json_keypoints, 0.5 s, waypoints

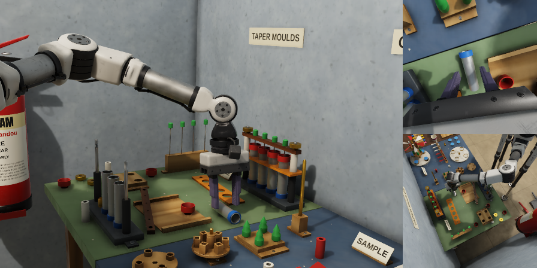R 730 -294 839, -8 -10 -99, -81 58 0, 46. Base. Camera -181 -710 1237, 86 46 -23, 48 -88 3
{"arm": {"points": [739.1, -281.8, 957.6, 756.6, -313.2, 838.5, 703.1, -275.0, 838.7]}, "base": [0.0, 0.0, 0.000]}

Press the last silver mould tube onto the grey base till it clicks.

{"arm": {"points": [800.7, -196.6, 950.9, 780.3, -281.3, 862.0, 726.9, -243.1, 862.1]}}
